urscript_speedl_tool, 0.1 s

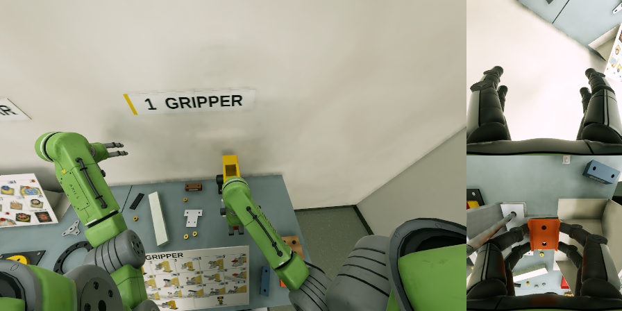R 7 665 217, -1 100 0, 9 0 -100, 41, tips 18 -29 146, 18 29 145, -18 28 145, -18 -29 146. L -523 483 409, -37 77 52, -81 0 -58, 126, tips 18 74 147, 18 -74 147, -18 -74 147, -18 74 147. Base. Camera 1643, 0 76 66, 100 0 0

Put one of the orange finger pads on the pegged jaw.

speedl(in_tool([0.000, 0.000, 0.033, 0.00, 0.00, 0.00]), a=5) # right
rq_move(201) # right
set_thumb([0.000, 0.000, 0.000]) # right
set_index([0.000, 0.000, 0.000]) # right
set_middle([0.000, 0.000, 0.000]) # right
set_ring([0.000, 0.000, 0.000]) # right
speedl(in_tool([0.001, 0.002, -0.004, 0.00, 0.00, 0.00]), a=5) # left
rq_move(0) # left
set_thumb([0.000, 0.000, 0.000]) # left
set_index([0.000, 0.000, 0.000]) # left
set_middle([0.000, 0.000, 0.000]) # left
set_ring([0.000, 0.000, 0.000]) # left
set_base([0.000, 0.000, 0.00])
